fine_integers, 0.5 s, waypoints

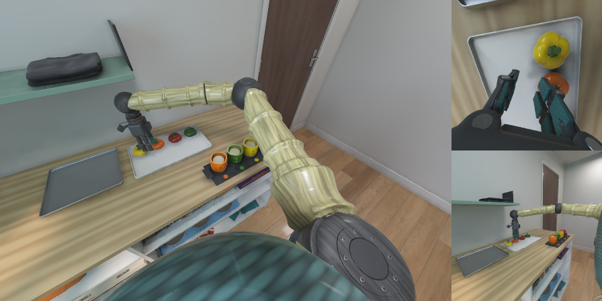R 809 33 904, -1 -1 -100, 93 -38 -1, 40. Base. Head -29 45. Camera 122 -39 1436, 61 -34 -71, -49 -87 0
80889,3274,90381,26041,17542,-213,4009,0,0,0,-5090,7929

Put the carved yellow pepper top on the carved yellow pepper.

87800,10305,90785,26954,15948,82,4009,-3,0,-4,-5086,7926
